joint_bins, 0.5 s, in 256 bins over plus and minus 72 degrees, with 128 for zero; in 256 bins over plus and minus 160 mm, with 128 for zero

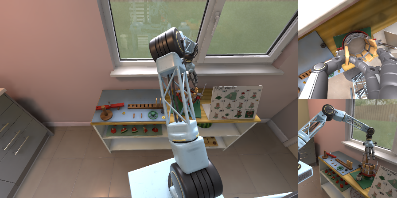R joints 0 50 -46 81 33 64 87, 743 -358 266, -4 -4 -100, -72 -69 6, 4, tips 0 -16 175, 30 95 177, 0 12 177, -30 103 173. Torso joints 507. Camera 17 181 919, 66 -19 -72, -28 -96 0

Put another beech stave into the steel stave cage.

129 131 131 131 130 122 126 0 128 128 128 128 128 128 128 128 128 128 128 128 128
